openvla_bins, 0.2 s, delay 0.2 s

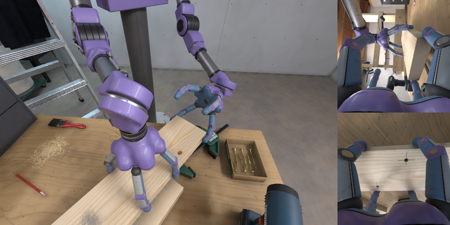R -74 179 476, 2 74 67, 100 -3 0, 175, tips 0 -103 180, 93 -19 180, -12 93 182, -99 16 180. L 77 9 561, -67 47 -57, -55 19 81, 166, tips 0 105 178, 80 0 183, 0 -81 183, -106 -10 177. Camera 1281, -1 -72 -70

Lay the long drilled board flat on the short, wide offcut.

130 138 128 129 127 127 209 128 128 128 128 128 128 128 128 128 128 128 128 128 135 127 129 126 126 230 128 130 127 131 128 127 128 126 127 125 127 127
